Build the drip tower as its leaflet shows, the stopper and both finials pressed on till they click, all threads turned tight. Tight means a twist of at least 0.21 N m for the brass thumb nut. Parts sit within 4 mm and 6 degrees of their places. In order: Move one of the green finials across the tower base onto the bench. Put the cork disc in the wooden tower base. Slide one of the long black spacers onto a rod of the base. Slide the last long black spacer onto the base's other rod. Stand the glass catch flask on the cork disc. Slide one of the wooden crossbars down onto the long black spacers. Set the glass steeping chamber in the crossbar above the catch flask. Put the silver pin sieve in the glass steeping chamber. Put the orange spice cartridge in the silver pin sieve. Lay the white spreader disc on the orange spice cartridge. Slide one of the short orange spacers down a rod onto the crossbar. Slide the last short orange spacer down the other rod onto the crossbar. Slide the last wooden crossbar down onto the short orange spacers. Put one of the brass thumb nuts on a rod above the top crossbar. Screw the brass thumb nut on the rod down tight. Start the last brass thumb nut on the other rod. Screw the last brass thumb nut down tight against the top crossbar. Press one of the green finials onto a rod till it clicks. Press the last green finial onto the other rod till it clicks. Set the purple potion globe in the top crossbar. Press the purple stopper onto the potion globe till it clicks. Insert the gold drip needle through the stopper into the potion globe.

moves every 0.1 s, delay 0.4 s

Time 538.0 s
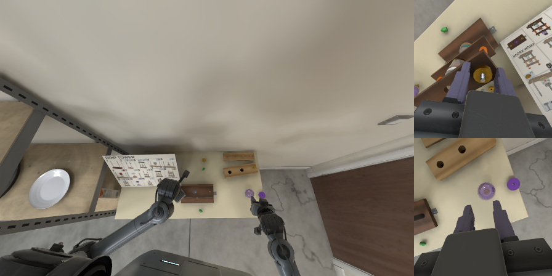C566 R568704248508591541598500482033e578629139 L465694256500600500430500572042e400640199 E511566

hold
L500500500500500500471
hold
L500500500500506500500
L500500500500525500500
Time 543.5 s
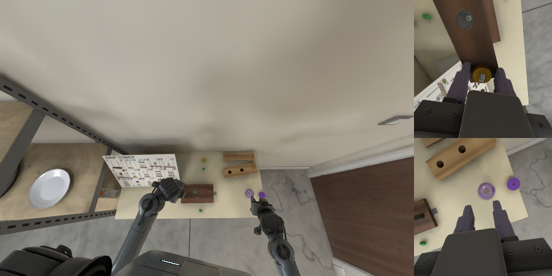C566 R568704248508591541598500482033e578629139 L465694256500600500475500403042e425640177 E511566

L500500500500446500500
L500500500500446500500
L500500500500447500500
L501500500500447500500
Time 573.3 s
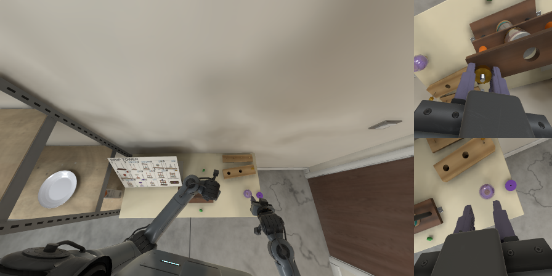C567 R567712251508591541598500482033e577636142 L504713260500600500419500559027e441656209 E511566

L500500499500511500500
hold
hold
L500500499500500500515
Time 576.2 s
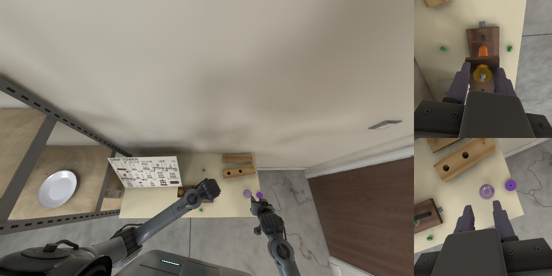C567 R567712251508591541598500482033e577636142 L504712259500600499496499400042e427657212 E511566

L500500500500448500500
L501500500500448500500
L500500500500448500500
L500500500500448500500e503500514
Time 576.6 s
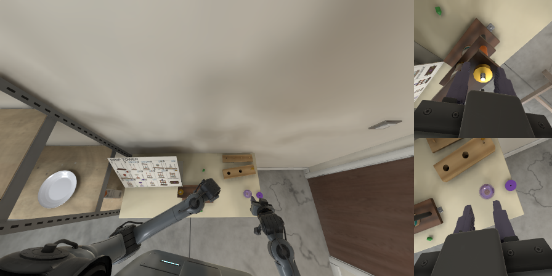C567 R567712251508591541598500482033e577636142 L503712259500600499569499428042e426657215 E511566

L500500500500448501500
L501500500500448501500
L500500500500448500500
L500500499500448500500
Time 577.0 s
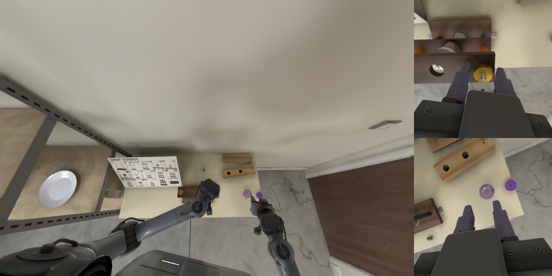C567 R567712251508591541598500482033e577636142 L504712259501600500600499499042e427657219 E511566

L500500500500448500500
L501500501500448500500e504500509
L500500500500447500500e502500505
L500500499500447500500e500500503
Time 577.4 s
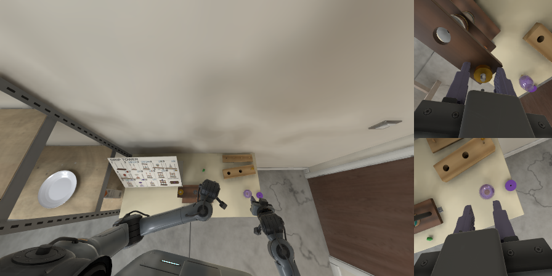C567 R567712251508591541598500482033e577636142 L504713259501600500577500564042e428657223 E511566

L500500500500448500500e500500502
L500500500500448500500e500500502
L500500501500451500500e500499501
L500500500500470500500
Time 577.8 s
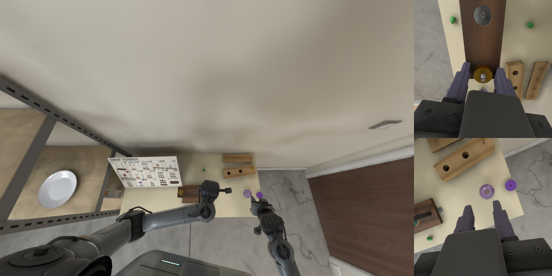C567 R567711251508591541598500482033e577636142 L504712259501600500498500600042e430656227 E511566

L500500500500489500500
hold
L500500500500501500460
L500500500500501500460
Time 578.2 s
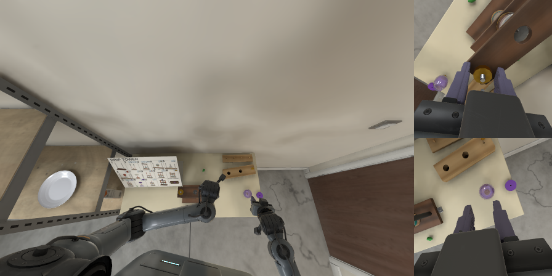C567 R567711251508591541598500482033e577636142 L504712260500600501439500579042e430656228 E511566

L500500500500500500460
hold
hold
L500500500500500500468
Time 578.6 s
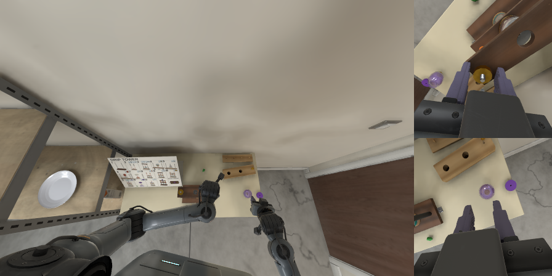C567 R567712251508591541598500482033e577636142 L504712259500600501436500577042e430656228 E511566

L500500500500504500500
L500500500500522500500
L500500500500542500500
L500500500500551500500
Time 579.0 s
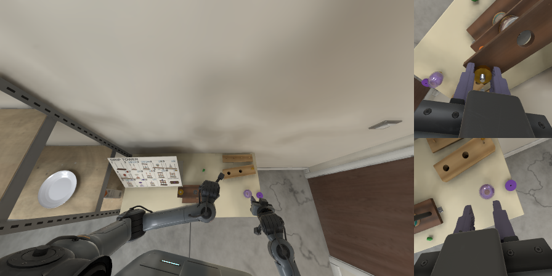C567 R567712251508591541598500482033e577636142 L504712260500600501436500577029e430656228 E511566

L500500499500553500500
L500500499500553500500
L500500499500552500500
L500500499500552500500
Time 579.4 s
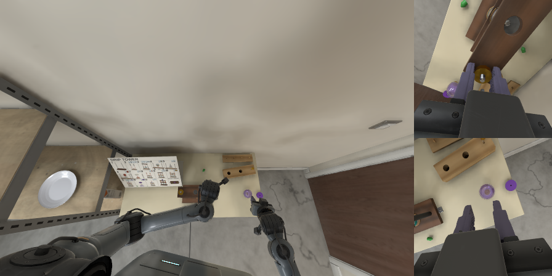C567 R567712251508591541598500482033e577636142 L504713260500600500474500597029e429656225 E511566

L500500499500553500500
L500500499500553500500
L500500498500552500500
L500500498500552500500
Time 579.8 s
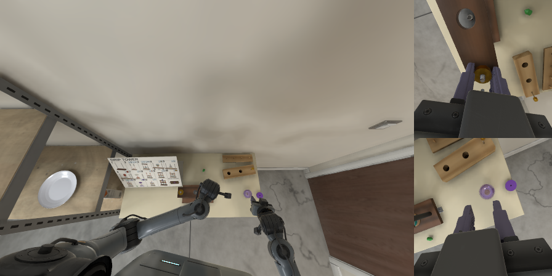C567 R567712251508591541598500482033e577636142 L504713260501600500560500580029e426657219 E511566

L500500498500553500500
L499500498499553500500
L499500498499552501500
L499500499500552501500
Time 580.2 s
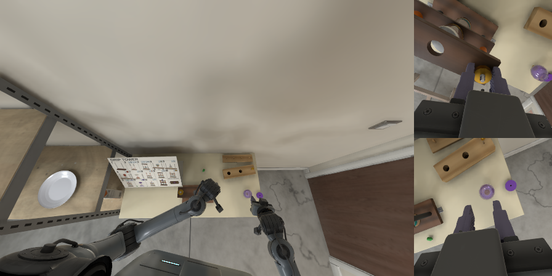C567 R567711251508591541598500482033e577636142 L504713260501600500597499523029e426657216 E511566

L499500499500552501500
L499500499500552501500
L498500499500552501500
L498500499500553501500
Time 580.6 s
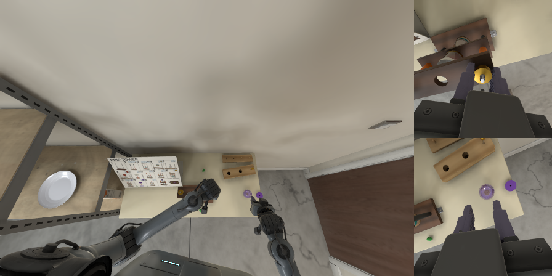C567 R567711251508591541598500482033e577636142 L504713260500600500584500446029e426657212 E511566

L498500499500553501500
L499500500500552501500
L499500500500552501500
L499500500500552501500
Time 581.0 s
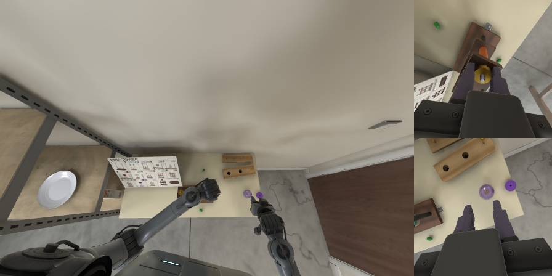C567 R567711251508591541598500482033e577636142 L504713260500600500520500402029e429657210 E511566

L499500500500553501500
L499500500500553500500
L499500500500552500500
L499500500500552501500e517499500
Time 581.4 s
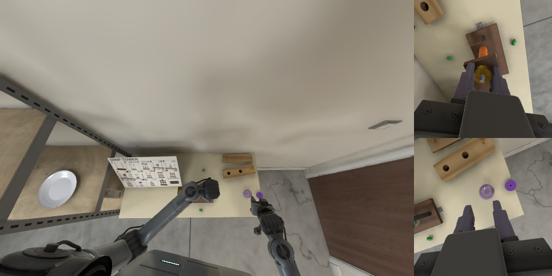C567 R567711251508591541598500482033e577636142 L504713260500600500443500418029e432657209 E511566

L499500500500552501500
L500500500500552500500e508500500
L500500500500552500500e502500500
L500500500500553500500e500500500
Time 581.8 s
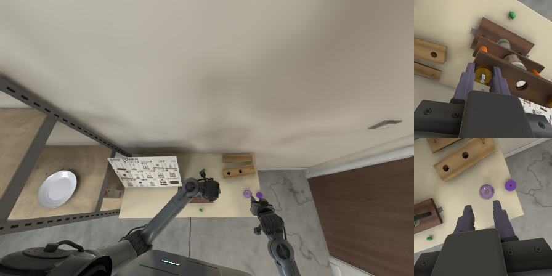C567 R567711251508591541598500482033e577636142 L504713259500600500400500493029e439657209 E511566

L500500500500553500500e498500500
L500500500500553500500e500500500
L500500500500548500500e502500500
L500500500500530500500
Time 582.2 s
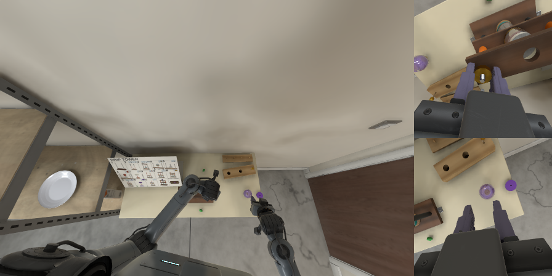C567 R567711251508591541598500482033e577636142 L504713259500600501419500559029e441656209 E511566

L500500499500511500500
hold
hold
L500500499500500500513
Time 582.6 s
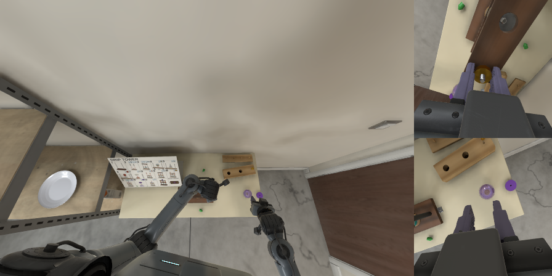C567 R567712251508591541598500482033e577636142 L504713260501600500482500598029e442656209 E511566

hold
hold
hold
L500500501500496500500
L501500501500477500500
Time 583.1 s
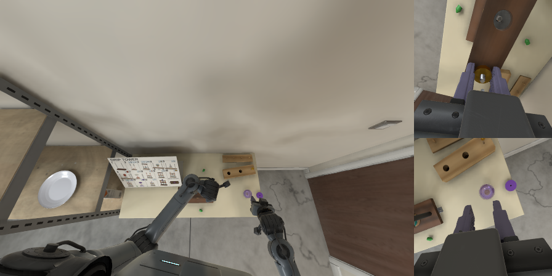C567 R567712251508591541598500482033e577636142 L504713260501600500484500599031e442656209 E511566

L501500500500458500500
L500500500500449500500
L499500500500448500500
L499500500501448500500
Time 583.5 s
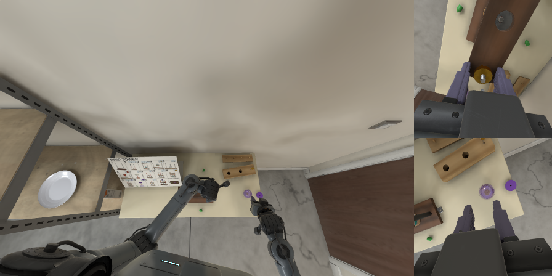C567 R567712251508591541598500482033e577636142 L504713260500600500477500597042e442656209 E511566

L500500500501447500500
L500500501500448500500
L500499501500448500500
L500500499500448500500
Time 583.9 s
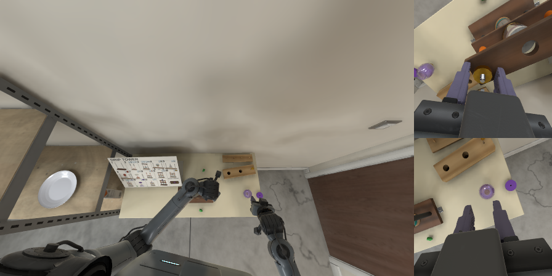C567 R567712251508591541598500482033e577636142 L504713259500600501411500546042e435657209 E511566

L500500500500448500500
L500500500500448500500
L500500500501448500500
L500500500501448500500
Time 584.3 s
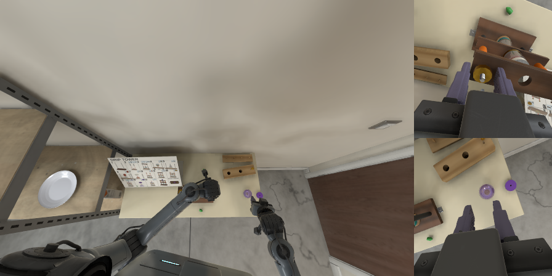C567 R567712251508591541598500482033e577636142 L504713260499600500403499477042e432657210 E511566

L499500500500447500500
L500500500500447500500
L500500500500448500500
L500500500500448500500
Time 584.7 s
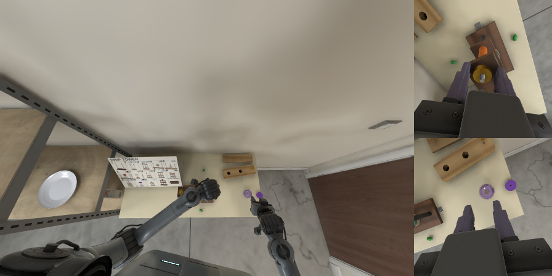C567 R567712251508591541598500482033e577636142 L504713260499600500448500414042e428657211 E511566

L500500500500448500500
L500500499500448500500
L500500500500448500500
L500500500500448500500
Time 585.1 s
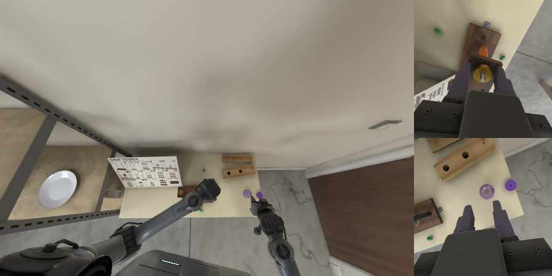C567 R567712251508591541598500482033e577636142 L504713260500600500526500403042e426657213 E511566

L500500500500448500500
L500500500500448500500e503501513
L500500500500448500500
L500500500500448500500
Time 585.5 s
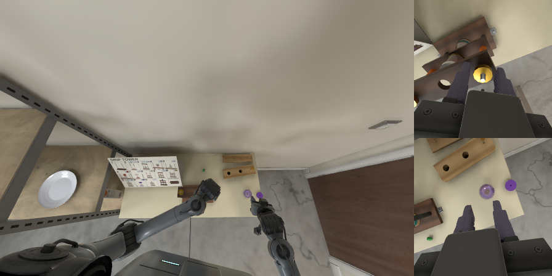C567 R567712251508591541598500482033e577636142 L504713260500600499592500460042e426657216 E511566

L500500500500448500500
L501500500500448500500
L501500500500447500500
L500500500500448500500
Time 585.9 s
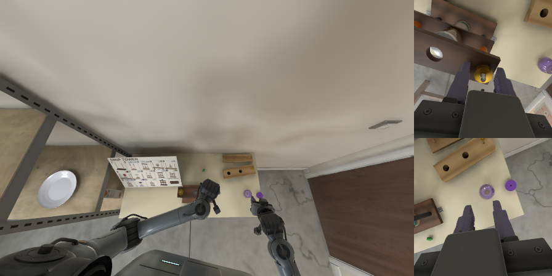C567 R567711251508591541598500482033e577636142 L504713259501600500596499529042e427657220 E511566

L500500500500448500500e502499507
L500500500500448501500e500499502
L500500499500448500500e499499500
L500500500500447500500e499500500
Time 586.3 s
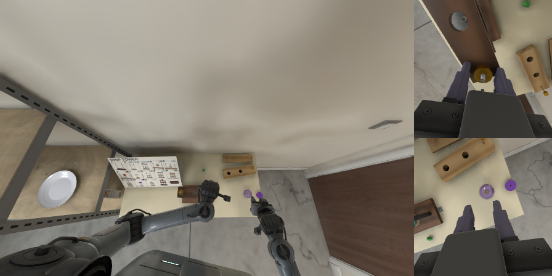C567 R567711251508591541598500482033e577636142 L504713259501600500546499589042e429657225 E511566

L500500500500451500500e500500501
L500500501500470500500
L500500500500489500500
L500500500500498500500
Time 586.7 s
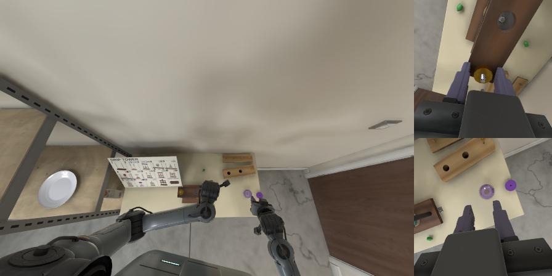C567 R567712251508591541598500482033e577636142 L504713259500600501469499595042e430656227 E511566

L500500500500501500460
L500500500500501500460
L500500500500500500460
L500500500500500500465
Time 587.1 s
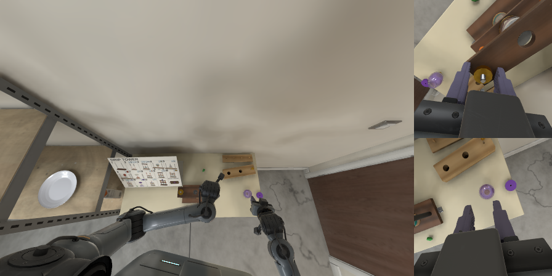C567 R567712251508591541598500482033e577636142 L504713259500600501436499577042e430656227 E511566

hold
hold
L500500500500504500500
L500500500500522500500
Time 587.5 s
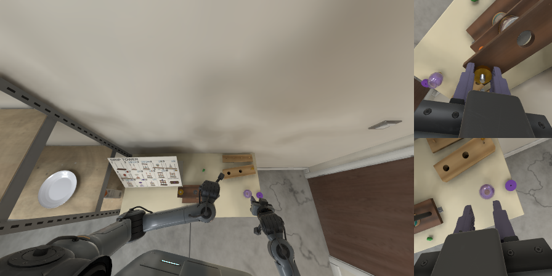C567 R567712251508591541598500482033e577636142 L504713260500600501436499577029e430656227 E511566

L500500500500542500500
L501500500500551500500
L501500499500552500500
L501500499500552500500
L500500499500553500500
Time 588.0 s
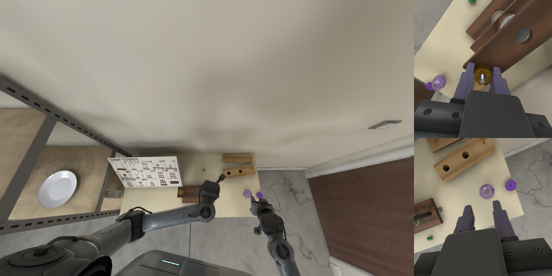C567 R567712251508591541598500482033e577636142 L504713260500600501448499585029e429656226 E511566

L500500499499553500500
L500500499499552500500
L500500499500552500500
L500500498500553500500
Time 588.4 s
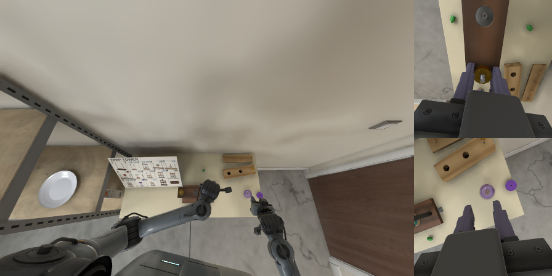C567 R567712251508591541598500482033e577636142 L504713260500600501523499597029e427657221 E511566

L500500498499553500500
L500500498499552500500
L499500498500552501500
L499500498500552501500
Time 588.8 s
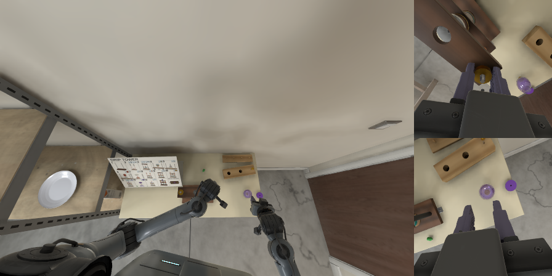C567 R567712251508591541598500482033e577636142 L504713260501600500586499551029e426657216 E511566

L499500498499553501500
L499500499499553501500
L499500499500552501500
L498500499500552501500
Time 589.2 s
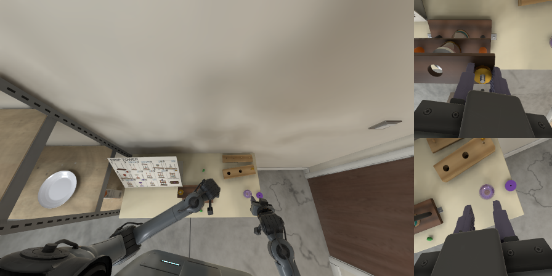C567 R567712251508591541598500482033e577636142 L504713260500600500596500473029e426657213 E511566

L498500499500552501500
L498500499500552501500
L498500500500552501500
L498500500500553501500
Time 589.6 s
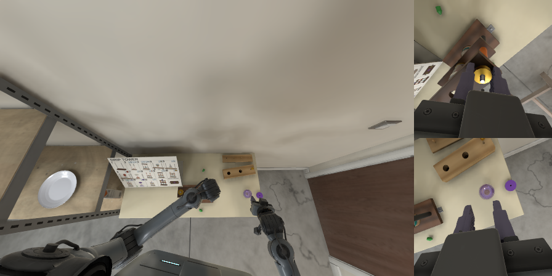C567 R567712251508591541598500482033e577636142 L504713260500600500539500408029e429657210 E511566

L499500500500553501500
L499500500500552501500
L499500500500552501500
L499500500500552500500
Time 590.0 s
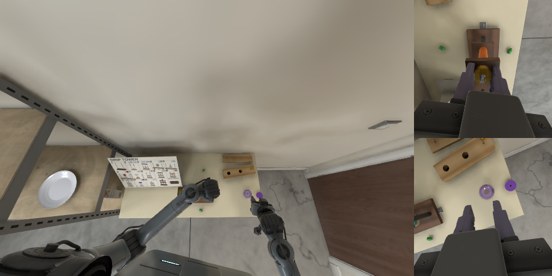C567 R567712251508591541598500482033e577636142 L504713260500600500461500408029e432657209 E511566

L499500500500552500500
L499500500500552500500
L500500500500552500500e510500500
L500500500500552500500e502501500
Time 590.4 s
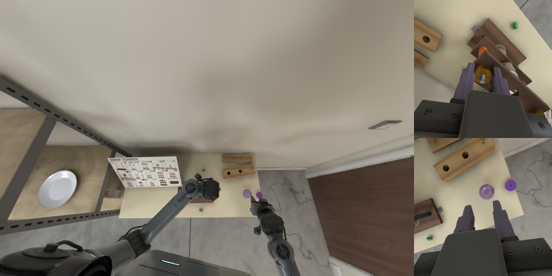C567 R567712251508591541598500482033e577636142 L504713259500600500407500464029e437657209 E511566

L500500500500553500500e499501500
L500500500500553500500e499500500
L500500500500552500500e502500500
L500500500500549500500e504500500
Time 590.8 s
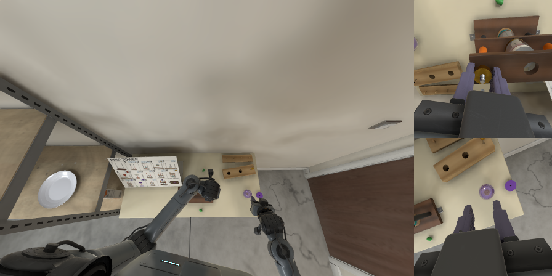C567 R567712251508591541598500482033e577636142 L504713259500600500409500542029e440657209 E511566

L500500500500531500500
hold
hold
hold
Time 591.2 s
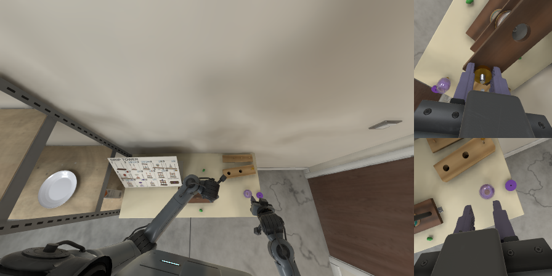C567 R567712251508591541598500482033e577636142 L504713260500600500466500594029e441656209 E511566

L501500499500500500513
hold
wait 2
L500500500
hold
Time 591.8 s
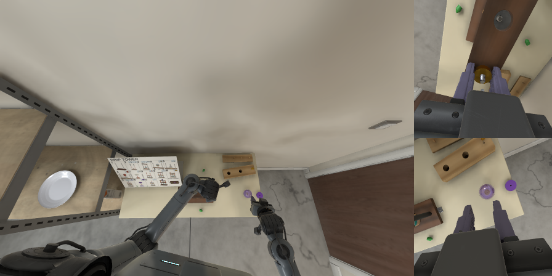C567 R567712251508591541598500482033e577636142 L504713260500600500483500599029e442656209 E511566

L499500501500488500500
L500500500500467500500
L500500500500452500500
L500500500501448500500
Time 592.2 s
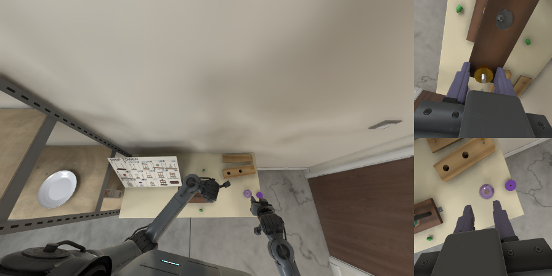C567 R567712251508591541598500482033e577636142 L504713259500600500484500599042e442656209 E511566

L500500500501448500500
L499499501500448500500
L500500500500447500500
L500500500500447500500
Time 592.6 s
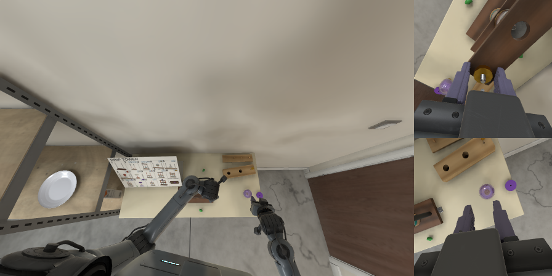C567 R567712251508591541598500482033e577636142 L504713259500600500436500577042e437657210 E511566

L500500501500448500500
L500500500500448500500
L500500500501448500500
L499500500501448500500
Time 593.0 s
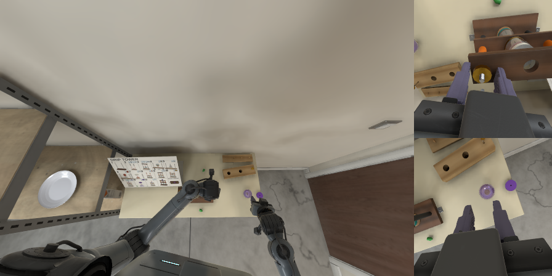C567 R567712251508591541598500482033e577636142 L504713259499600500400499507042e432657210 E511566

L500500500500448500500
L500500499500448500500
L500500499500448500500
L500500500500448500500
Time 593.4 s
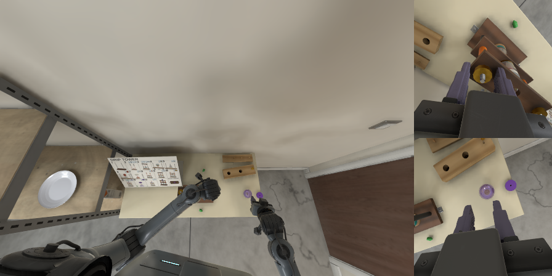C567 R567712251508591541598500482033e577636142 L504713260499600500425500433042e429657211 E511566

L500500500500448500500
L500500500500448500500
L500500500500448500500
L500500500500448500500
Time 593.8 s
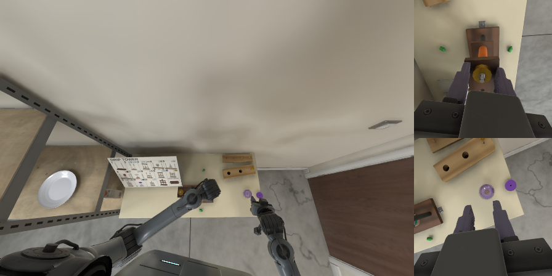C567 R567712251508591541598500482033e577636142 L504713259499600499496499400042e427657212 E511566

L500500500500448500500
L500500500500448500500
L500500500500447500500e503500514
L500500500500447501500
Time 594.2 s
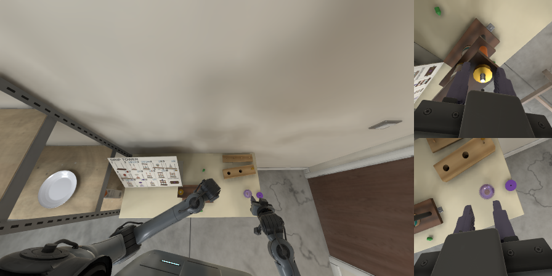C567 R567712251508591541598500482033e577636142 L504713259500600499561499421042e426657214 E511566

L500500500500448501500
L500500500500448500500
L500500500500448500500
L501500500500448500500
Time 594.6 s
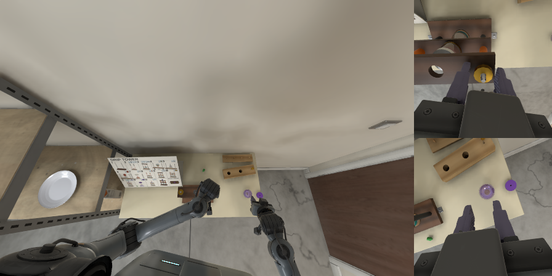C567 R567712251508591541598500482033e577636142 L504713259501600499599499489042e427657218 E511566

L501500500500448500500
L500500500500448500500e502500507
L500500500500448500500e499500503
L499500500500448500500e498500500
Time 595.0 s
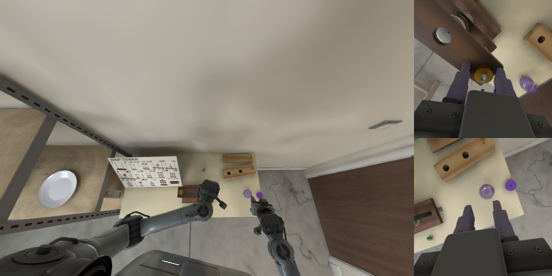C567 R567712251508591541598500482033e577636142 L504713259501600500577500564042e429657223 E511566

L500500500500448500500e499499500
L500500500500447500500e500499501
L501500500500459500500
L500500500500481500500
